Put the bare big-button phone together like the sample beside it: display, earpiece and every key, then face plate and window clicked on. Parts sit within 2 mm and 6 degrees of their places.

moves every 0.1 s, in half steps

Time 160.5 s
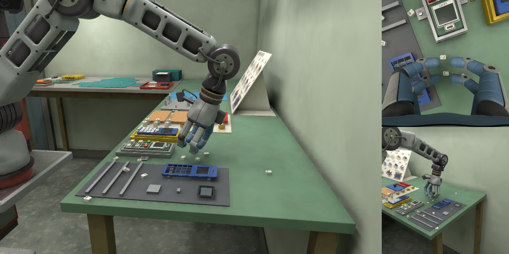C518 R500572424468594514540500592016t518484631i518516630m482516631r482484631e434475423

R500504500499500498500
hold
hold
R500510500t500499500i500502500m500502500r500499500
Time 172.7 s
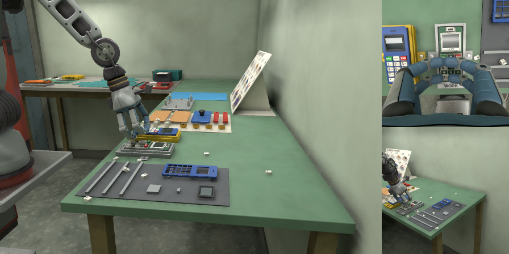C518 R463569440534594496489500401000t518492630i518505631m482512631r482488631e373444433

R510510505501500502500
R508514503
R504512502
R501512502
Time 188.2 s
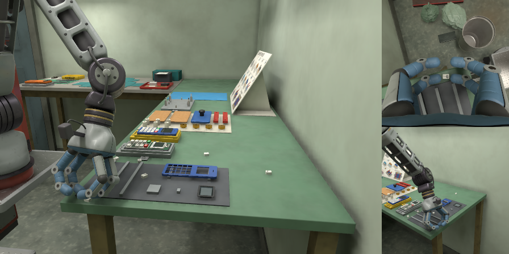C518 R445577368483588455406500535017t518484631i518517631m482517630r482484631e396451417

R500510500
hold
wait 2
Rt500505500i500497500m500497500r500504500
Rt500506500i500495500m500495500r500505500
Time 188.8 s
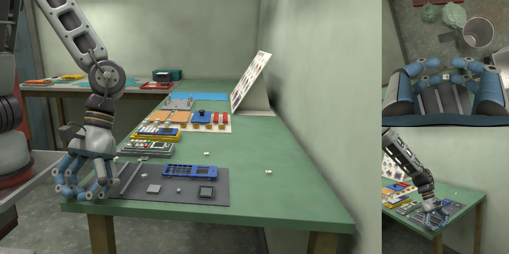C518 R445578368484588455406500535017t518484631i518517631m482517630r482484631e397451417

Ri500495500r500505500
Rt500504500i500495500m500495500r500505500
Rt500503500i500495500m500495500r500505500
Rt500503500i500495500m500500499r500501499
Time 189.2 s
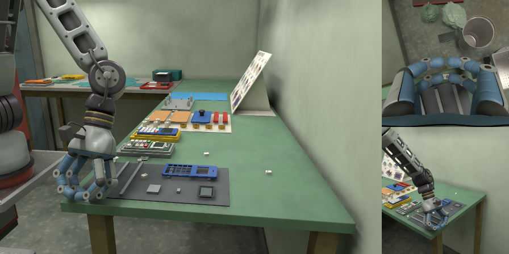C518 R445577368484588455406500535003t518491631i518510631m482513632r482488632e397451417

Rt500504500i500495500m500500499
Rt500502500i500498500m500498499r500502499
R500496500t500500498i500498498m500494498r500506497
R500486500r500505498
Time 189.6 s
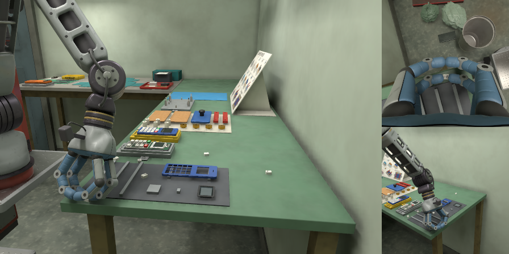C518 R445577368483588455406500535000t518493631i518507631m482513631r482489631e397451417

R500470506500514500500t500501498i500497498m500493497r500507497
R499454514500536500500i500497498m500493496r500508496
R501452541500552500500t500501499i500499499m500495497r500506497
R507460576500556500500
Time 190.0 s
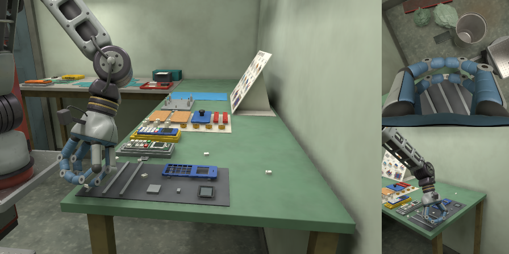C518 R445569372475588460416500554000t518493630i518506629m482513632r482489632e395450419

R515476606501558502500
R519490621503558500500
R522500626502558499500
R522500629502560499500t500501500
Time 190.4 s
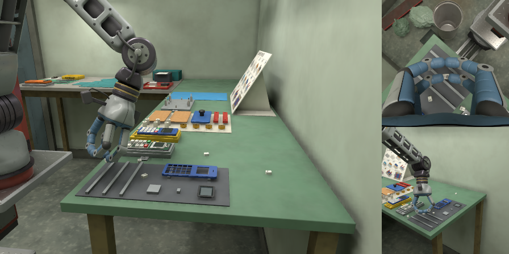C518 R448566396461588473444501583000t518493629i518506629m482513631r482489632e399451424

R522502629501560502500
R520502625501560502500
R520504612503558500500
R517504596502558499500
